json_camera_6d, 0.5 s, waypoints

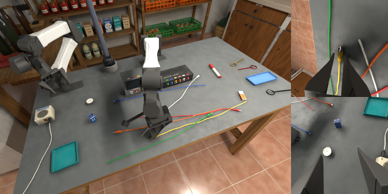R -396 -48 692, 61 76 20, -62 62 -47, 75. L 32 166 633, 29 86 41, -18 -37 91, 22. Camera 599, -6 -68 -73
{"right": {"position": [-0.396, -0.048, 0.692], "rotation": [0.487, -0.165, -0.858, -0.621, 0.624, -0.473], "gripper": 0.075}, "left": {"position": [0.032, 0.166, 0.633], "rotation": [-0.941, 0.336, -0.050, -0.182, -0.375, 0.909], "gripper": 0.022}}

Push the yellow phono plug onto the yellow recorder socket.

{"right": {"position": [-0.396, -0.048, 0.692], "rotation": [0.487, -0.165, -0.858, -0.621, 0.624, -0.473], "gripper": 0.075}, "left": {"position": [0.035, 0.169, 0.635], "rotation": [-0.936, 0.350, -0.043, -0.184, -0.381, 0.906], "gripper": 0.015}}
